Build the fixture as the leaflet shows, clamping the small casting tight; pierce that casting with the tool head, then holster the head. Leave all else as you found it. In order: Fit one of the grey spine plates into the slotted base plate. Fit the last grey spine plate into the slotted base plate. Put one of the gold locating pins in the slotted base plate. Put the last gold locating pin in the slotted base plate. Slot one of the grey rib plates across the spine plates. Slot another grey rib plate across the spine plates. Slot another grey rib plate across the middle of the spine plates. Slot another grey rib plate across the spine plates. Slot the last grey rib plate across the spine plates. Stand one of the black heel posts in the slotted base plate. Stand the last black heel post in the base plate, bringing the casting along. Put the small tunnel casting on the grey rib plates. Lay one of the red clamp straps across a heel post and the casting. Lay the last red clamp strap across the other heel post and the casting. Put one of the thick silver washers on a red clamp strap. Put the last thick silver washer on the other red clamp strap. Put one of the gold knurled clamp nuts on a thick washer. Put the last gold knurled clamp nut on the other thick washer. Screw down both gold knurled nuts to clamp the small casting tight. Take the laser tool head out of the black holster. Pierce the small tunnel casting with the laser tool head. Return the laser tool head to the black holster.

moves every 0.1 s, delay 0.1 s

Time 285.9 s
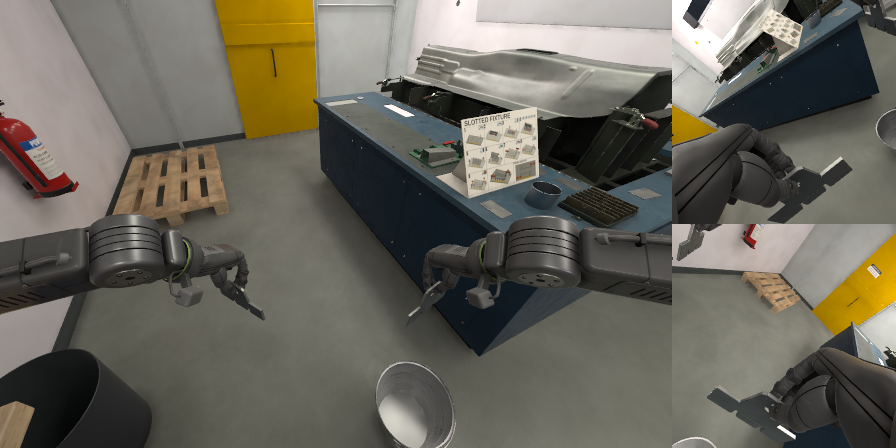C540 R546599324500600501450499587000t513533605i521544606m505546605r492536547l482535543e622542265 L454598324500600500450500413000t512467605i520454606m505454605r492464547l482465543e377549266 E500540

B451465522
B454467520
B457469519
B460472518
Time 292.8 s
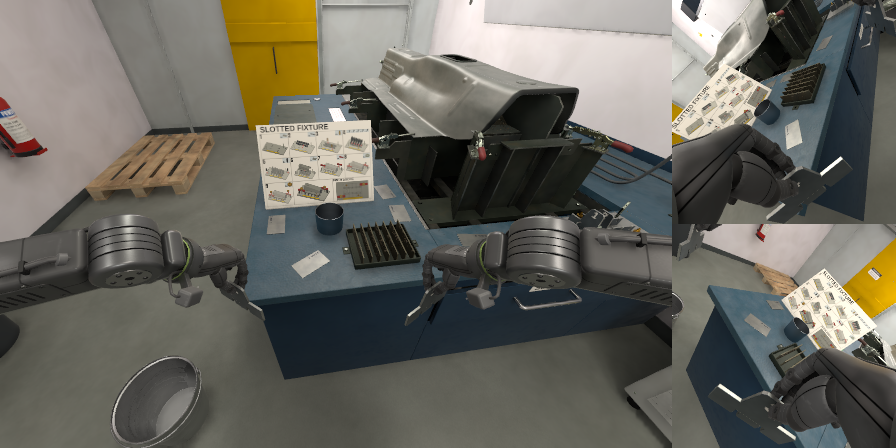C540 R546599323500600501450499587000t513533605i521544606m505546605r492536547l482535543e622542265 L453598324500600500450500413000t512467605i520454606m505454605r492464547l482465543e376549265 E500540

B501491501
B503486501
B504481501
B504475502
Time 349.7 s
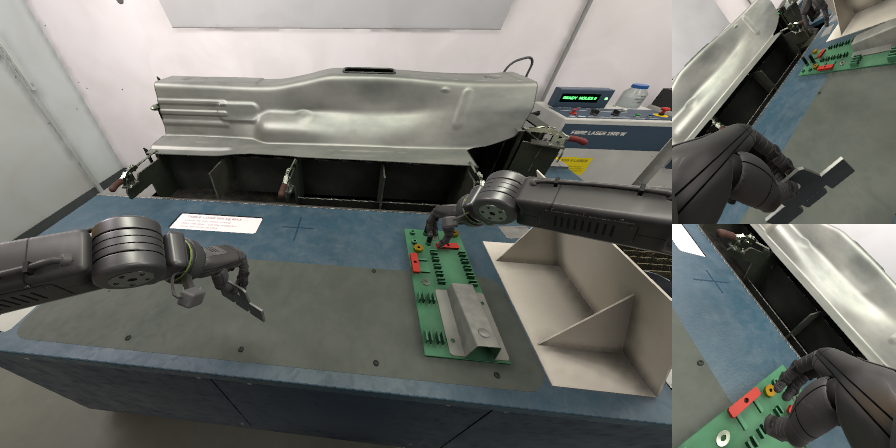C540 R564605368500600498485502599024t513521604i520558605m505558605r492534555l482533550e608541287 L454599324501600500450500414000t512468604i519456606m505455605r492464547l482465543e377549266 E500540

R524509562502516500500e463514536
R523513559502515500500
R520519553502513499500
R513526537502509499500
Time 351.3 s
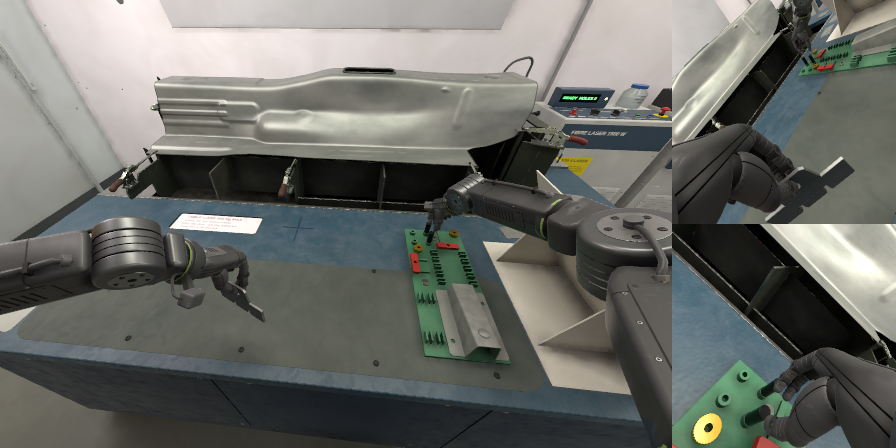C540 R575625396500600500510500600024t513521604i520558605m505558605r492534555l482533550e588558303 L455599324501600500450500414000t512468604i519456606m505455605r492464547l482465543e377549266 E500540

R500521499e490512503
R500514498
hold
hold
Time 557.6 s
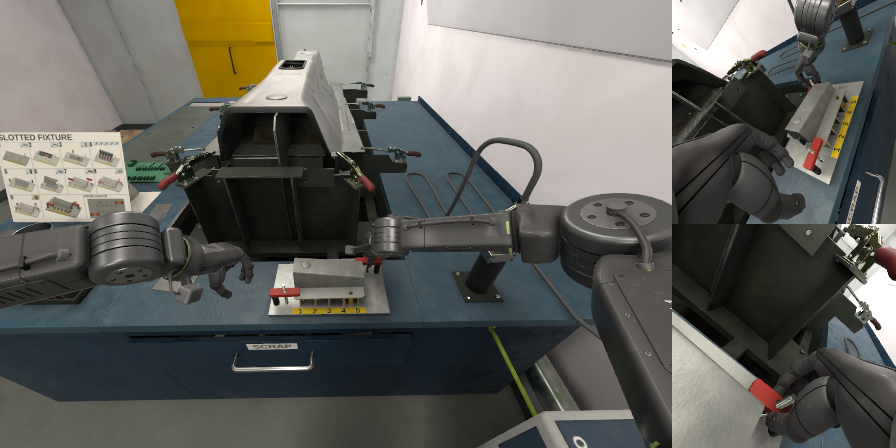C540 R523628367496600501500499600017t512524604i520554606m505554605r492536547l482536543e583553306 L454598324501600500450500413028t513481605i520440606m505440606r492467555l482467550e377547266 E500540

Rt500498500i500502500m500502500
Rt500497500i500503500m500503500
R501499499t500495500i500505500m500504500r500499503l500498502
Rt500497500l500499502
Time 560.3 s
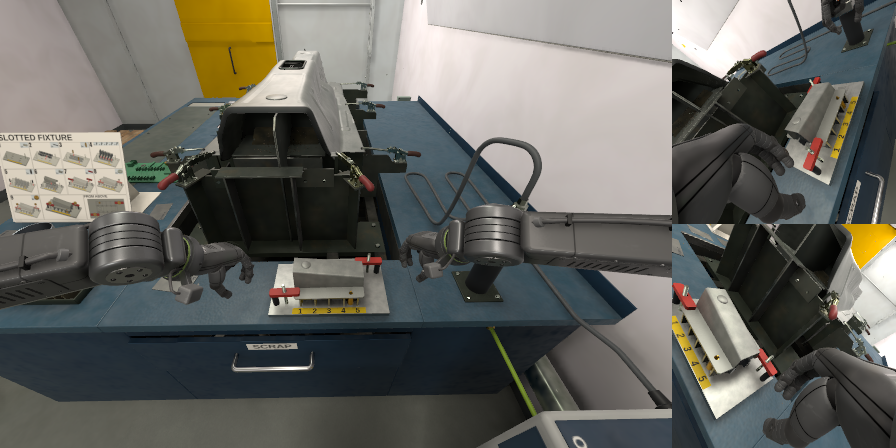C540 R542600331499600501459498591028t512519604i520559605m505559605r492534556l482533550e618540274 L454598325501600500450500413028t513481605i520440606m505440606r492467555l482467550e377547266 E500540

R515492471499490499500e517503469
R507496485499494499500e508502485
Re503502496
hold
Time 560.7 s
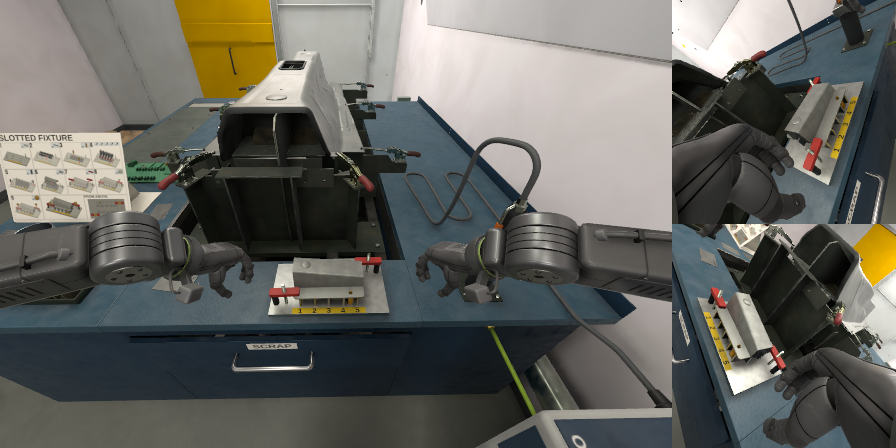C540 R546598324500600501451499587028t512519604i520559605m505559605r492534556l482533550e622542266 L454598325501600500450500413028t513481605i520440606m505440606r492467555l482467550e377547266 E500540

hold
hold
B500501500
B499504500
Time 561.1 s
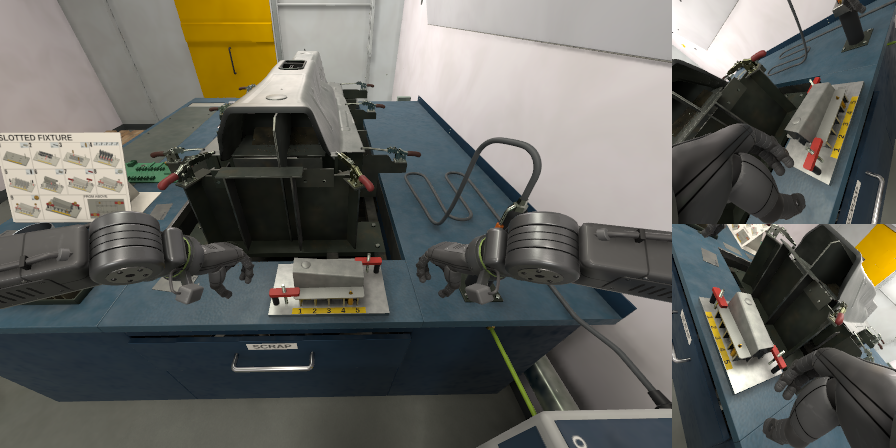C540 R546598324500600500451499587028t512519604i520559605m505559605r492534556l482533550e622542266 L454598325501600500450500413028t513481605i520440606m505440606r492467555l482467550e377547266 E500540

B498509499
B497514498
B497519498
L498500499 B496524498
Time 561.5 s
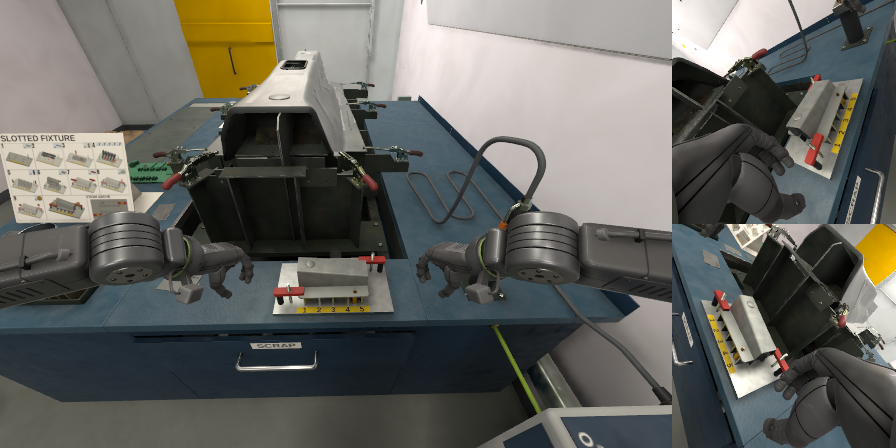C540 R546598324499600500451499587028t512519604i520559605m505559605r492534556l482533550e622542266 L454598325501600500450500413028t513481605i520440606m505440606r492467555l482467550e377547266 E500540

B495529498
B494533497
B493537496
B492541496
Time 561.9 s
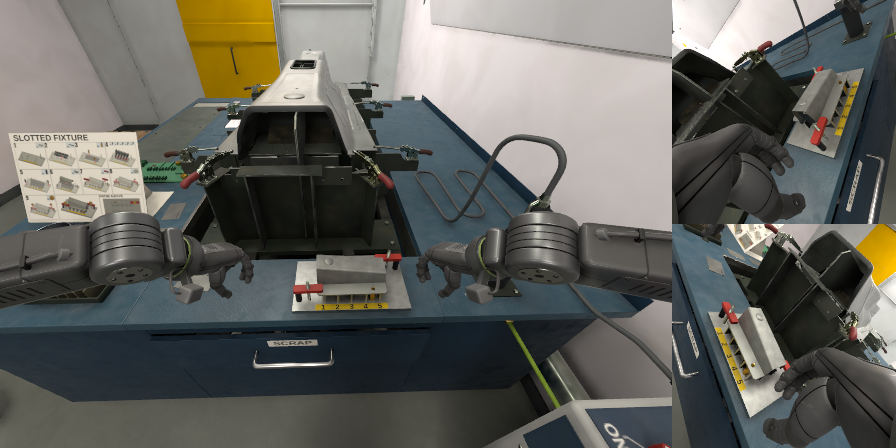C540 R546598324500600500451500587028t512519604i520559605m505559605r492534556l482533550e622542265 L454598325501600500450500413028t513481605i520440606m505440606r492467555l482467550e377547266 E500540

B491545496
B491549495
B490553495
R499499499 B490557495
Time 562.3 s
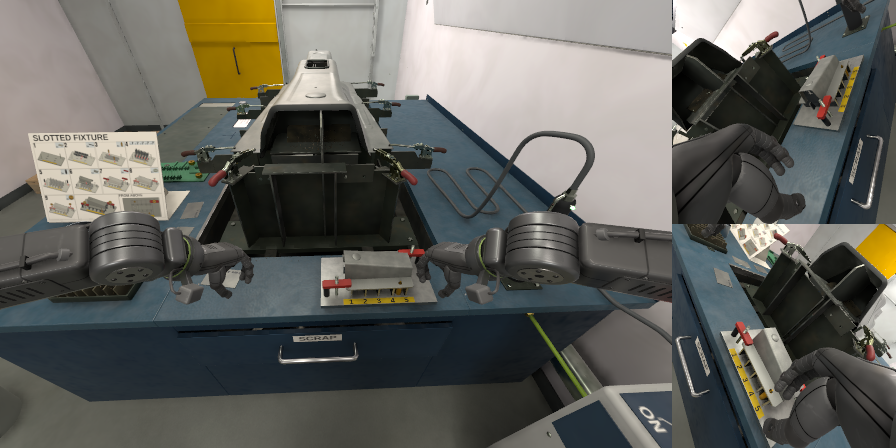C540 R546598324500600500451500587028t512519604i520559605m505559605r492534556l482533550e622542266 L454598325501600500450500413028t513481605i520440606m505440606r492467555l482467550e377547266 E500540

B489560495
B489562494
B488564494
B488567493
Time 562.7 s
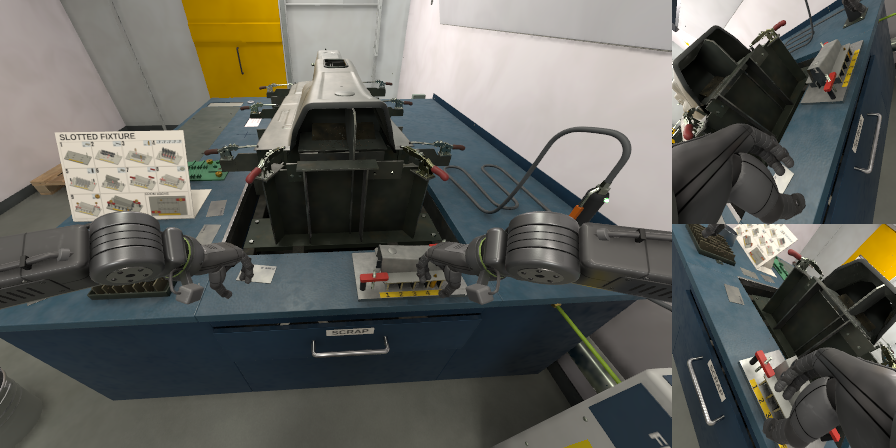C540 R546598324500600500451500587028t512519604i520559605m505559605r492534556l482533550e622542265 L454598325501600500450500413028t513481605i520440606m505440606r492467555l482467550e377547266 E500540

B487569493
B487571493
B487572494
B487573493
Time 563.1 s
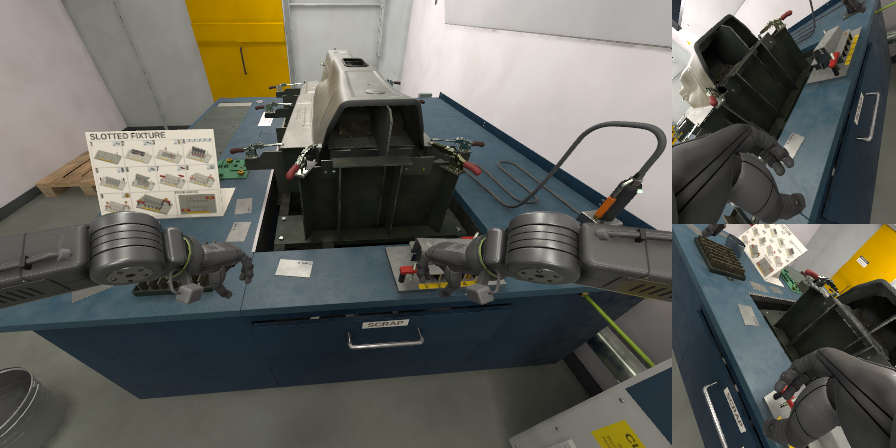C540 R546598324500600500451500587028t512519604i520559605m505559605r492534556l482533550e622542266 L454598325501600500450500413028t513481605i520440606m505440606r492467555l482467550e377547266 E500540

B487574493
B486575493
B486575493
B486574493
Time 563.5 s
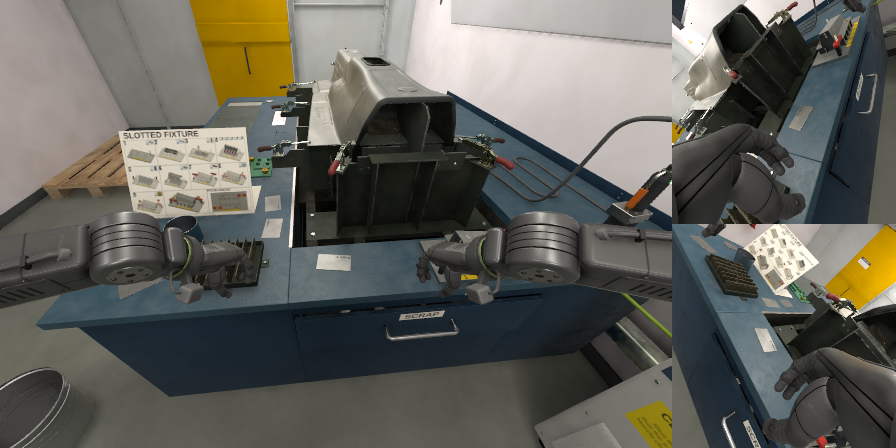C540 R546598324500600500451500587028t512519604i520559605m505559605r492534556l482533550e622542265 L454598325501600500450500413028t513481605i520440606m505440606r492467555l482467550e377547266 E500540

B487573493
B487572493
B487572493
B487570494
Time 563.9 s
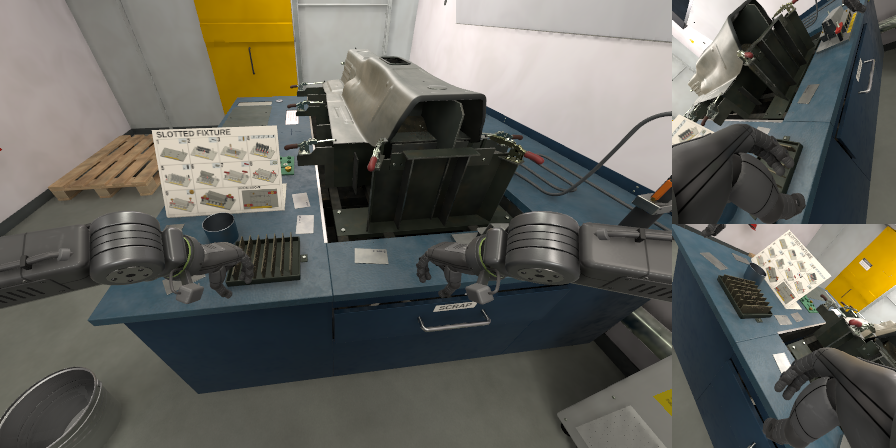C540 R546598324500600500451500587028t512519604i520559605m505559605r492534556l482533550e622542265 L454598325501600500450500413028t513481605i520440606m505440606r492467555l482467550e377547266 E500540

B488568494
B488566494
B488564494
B489561494
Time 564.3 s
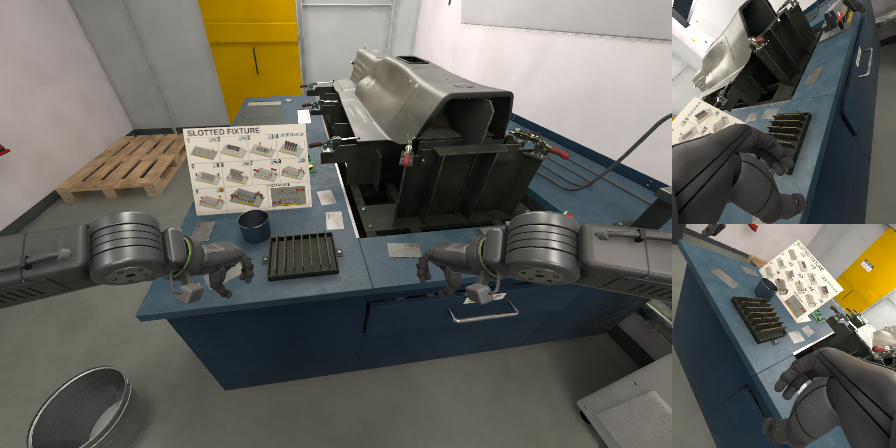C540 R546598324500600500451500587028t512519604i520559605m505559605r492534556l482533550e622542265 L454598325501600500450500413028t513481605i520440606m505440606r492467555l482467550e378547266 E500540

B490558494
B490554495
B490551495
B491548495
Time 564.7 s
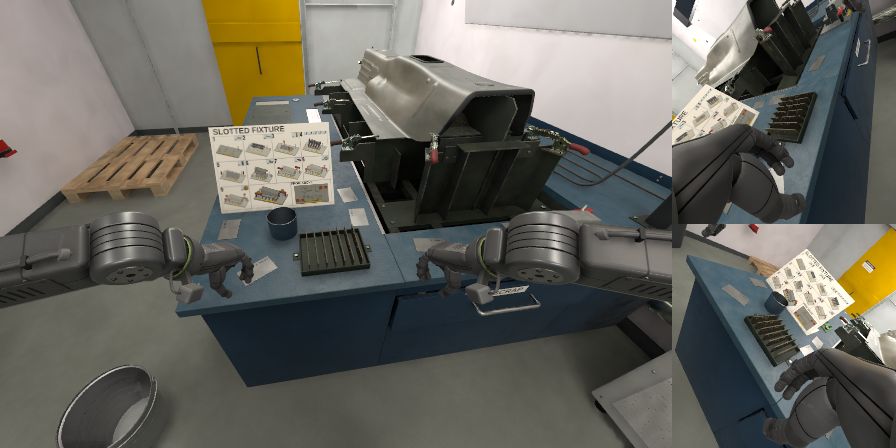C540 R547598324500600500451500587028t512519604i520559605m505559605r492534556l482533550e623542265 L454598325501600500450500413028t513481605i520440606m505440606r492467555l482467550e378547266 E500540

B492544496
B493539497
B494535497
B494531497
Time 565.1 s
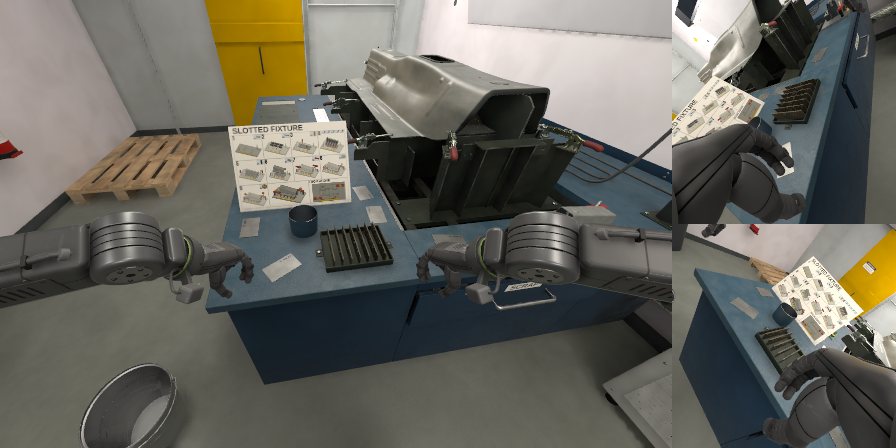C540 R547598324500600500451500587028t512519604i520559605m505559605r492534556l482533550e625542266 L454598325501600500450500413028t513481605i520440606m505440606r492467555l482467550e380547266 E500540

B495526497
B496521498
B497517498
B498512499
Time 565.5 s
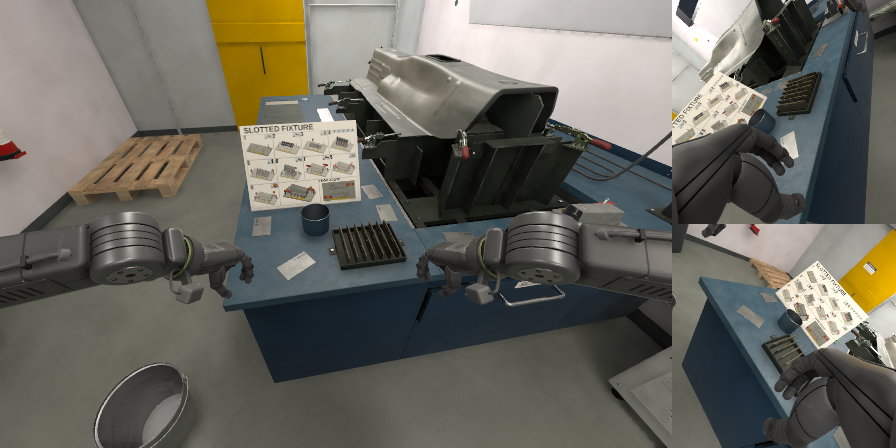C540 R547598324500600500451500587028t512519604i520559605m505559605r492534556l482533550e623542266 L454598325501600500450500413028t513481605i520440606m505440606r492467555l482467550e378547266 E500540

B499507499
hold
B499503500
B498507500
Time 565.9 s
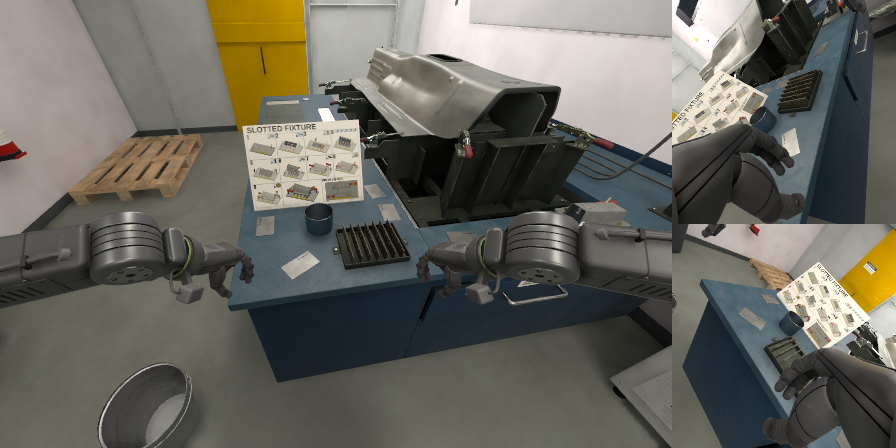C540 R546598324500600500451500587028t512519604i520559605m505559605r492534556l482533550e622542265 L454598325501600500450500413028t513481605i520440606m505440606r492467555l482467550e377547266 E500540

B497513499
B497518498
B496523498
B495527498
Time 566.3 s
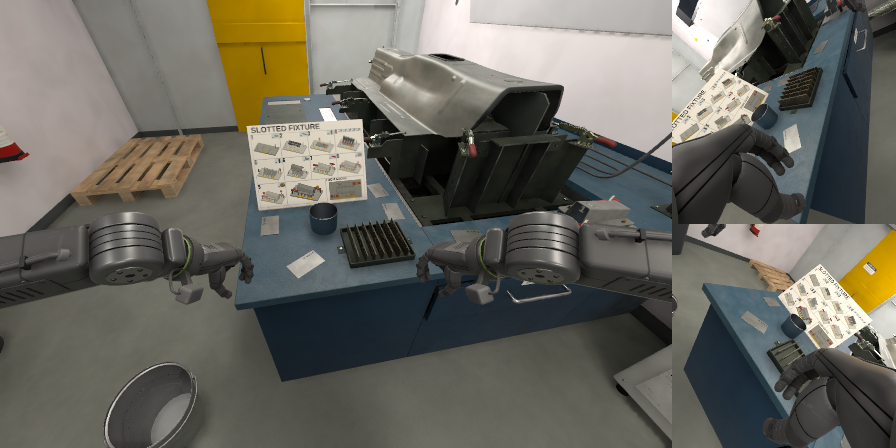C540 R546598324500600500451500587028t512519604i520559605m505559605r492534556l482533550e622542265 L454598325501600500450500413028t513481605i520440606m505440606r492467555l482467550e377547266 E500540

B494532498
B493536497
B492540497
B492544497
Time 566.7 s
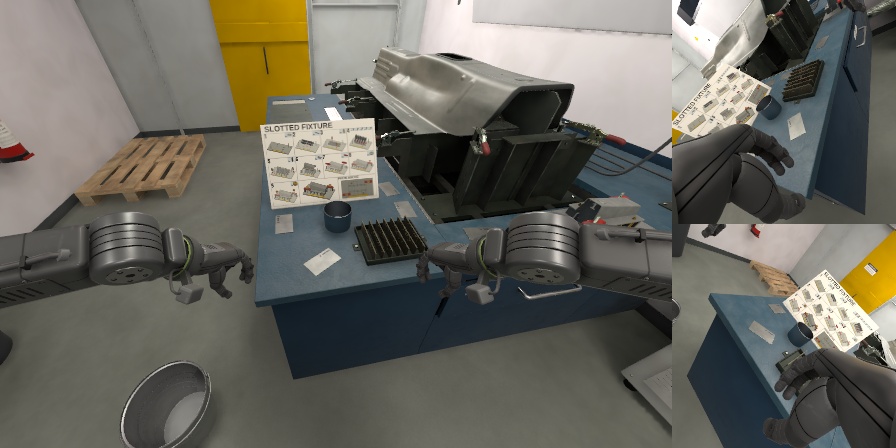C540 R546598324500600500451500587028t512519604i520559605m505559605r492534556l482533550e622542265 L454598325501600500450500413028t513481605i520440606m505440606r492467555l482467550e377547266 E500540

B491548497
B491552496
B490556495
B489559495
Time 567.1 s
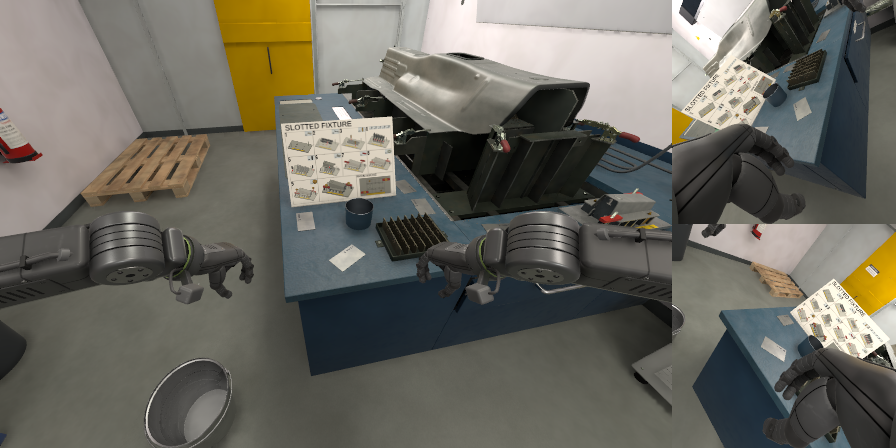C540 R546598324500600500451500587028t512519604i520559605m505559605r492534556l482533550e622542265 L454598325501600500450500413028t513481605i520440606m505440606r492467555l482467550e377547266 E500540

B488562496
B488564496
B488566495
B488569494
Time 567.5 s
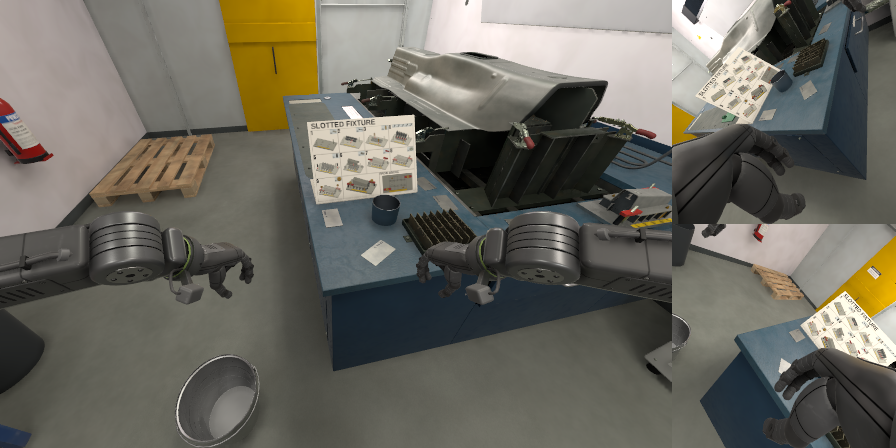C540 R546598324500600500451500587028t512519604i520559605m505559605r492534556l482533550e622542266 L454598325501600500450500413028t513481605i520440606m505440606r492467555l482467550e377547266 E500540

B487571494
B487572495
B486573495
B486574494
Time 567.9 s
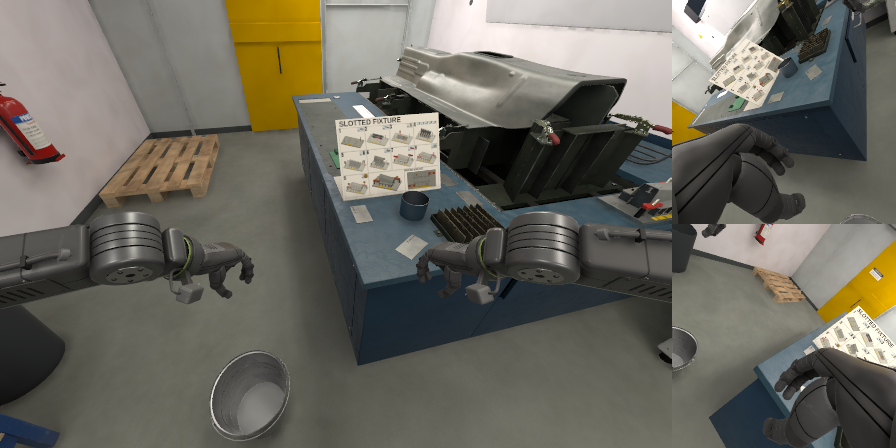C540 R546598324500600500451500587028t512519604i520559605m505559605r492534556l482533550e622542265 L454598325501600500450500413028t513481605i520440606m505440606r492467555l482467550e377547266 E500540

B486574494
B487574494
B487574494
B487574495
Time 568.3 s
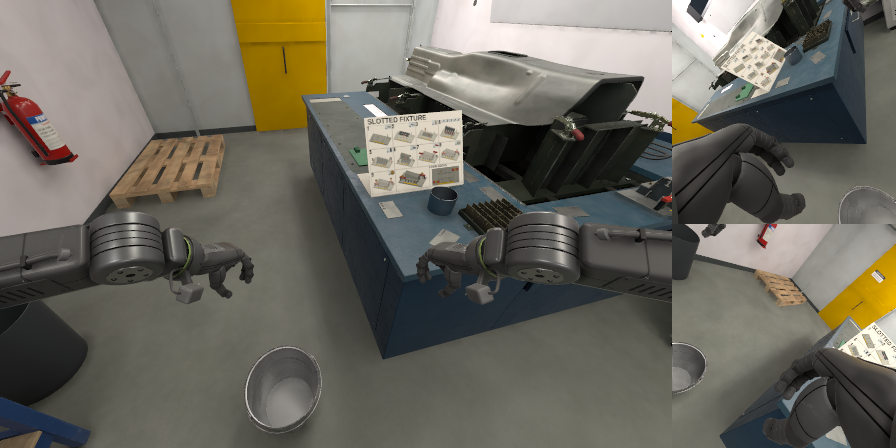C540 R546598324500600500451500587028t512519604i520559605m505559605r492534556l482533550e622542266 L454598325501600500450500413028t513481605i520440606m505440606r492467555l482467550e377547266 E500540

B486573495
B486572494
B487571494
B488569495
